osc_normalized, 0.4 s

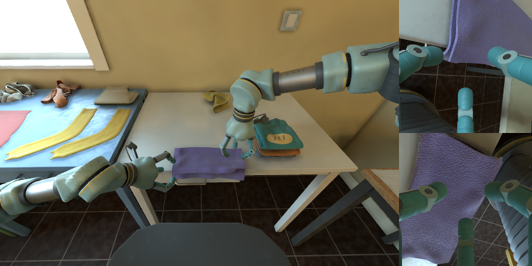R 494 -128 878, 0 0 -100, -99 14 0, 44, tips 0 -30 147, 26 15 146, -26 15 147. L 435 107 848, 56 -49 -67, 51 -43 74, 52, tips 0 34 147, 30 -17 146, -30 -17 146. Base. Head 0 41. Camera 110 1 1305, 75 0 -66, 0 -100 0

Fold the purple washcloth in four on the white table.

[-0.001, -0.012, -0.002, 0.007, -0.013, 0.000, 0.38, 0.000, 0.000, 0.000, 0.000, 0.000, 0.000, 0.000, 0.000, 0.000, 0.000, 0.000, 0.000, 0.000, 0.000, 0.000, 0.27, 0.000, 0.000, 0.000, 0.000, 0.000, 0.000, 0.000, 0.000, 0.000, 0.000, 0.000, 0.000, 0.000, 0.000]
